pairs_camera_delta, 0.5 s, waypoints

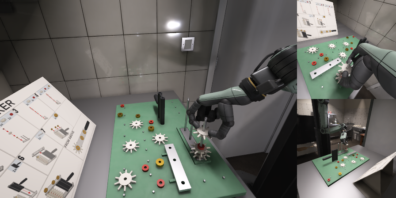R 168 102 430, -23 94 26, -62 -34 71, 16, tips 22 31 129, 23 79 131, 8 54 76, -13 52 67. Base. Camera 422, -4 -89 -46

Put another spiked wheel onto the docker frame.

position x=+3 y=+46 z=+24 rotation rx=-0.1 ry=-0.1 rz=+0.1 grip=-15 thumb thumb_x=+0 thumb_y=+5 thumb_z=-2 index index_x=+1 index_y=-7 index_z=-3 middle middle_x=+0 middle_y=+0 middle_z=+0 ring ring_x=+0 ring_y=+0 ring_z=+0 | base forward=+0 left=+0 turn_left=+0.0
